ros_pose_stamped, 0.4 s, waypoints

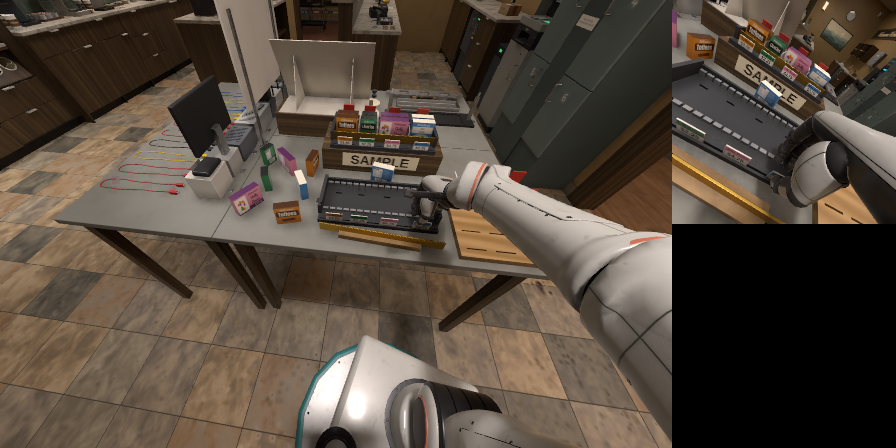R 529 143 63, 4 6 -100, 97 23 5, 17, tips 21 47 177, 33 86 179, 8 86 178, -14 57 94, -31 56 84. Base. Camera 10 188 582, 58 26 -77, 41 -91 0
pose: {position: {x: 0.5294, y: 0.1428, z: 0.0631}, orientation: {x: -0.618, y: -0.785, z: -0.034, w: 0.001}}
gripper: {position: 0.0174}
thumb: {thumb_x: 0.0208, thumb_y: 0.0471, thumb_z: 0.1766}
index: {index_x: 0.0332, index_y: 0.0859, index_z: 0.1785}
middle: {middle_x: 0.0085, middle_y: 0.0857, middle_z: 0.1782}
ring: {ring_x: -0.0139, ring_y: 0.0572, ring_z: 0.0938}
little: {little_x: -0.0307, little_y: 0.0560, little_z: 0.0843}
base: {forward: 0.0000, left: 0.0000, turn_left: 0.000}

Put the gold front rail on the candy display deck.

pose: {position: {x: 0.4505, y: 0.2384, z: 0.0573}, orientation: {x: -0.630, y: -0.777, z: 0.004, w: 0.000}}
thumb: {thumb_x: 0.0209, thumb_y: 0.0470, thumb_z: 0.1766}
index: {index_x: 0.0332, index_y: 0.0860, index_z: 0.1785}
middle: {middle_x: 0.0084, middle_y: 0.0857, middle_z: 0.1782}
little: {little_x: -0.0304, little_y: 0.0560, little_z: 0.0844}
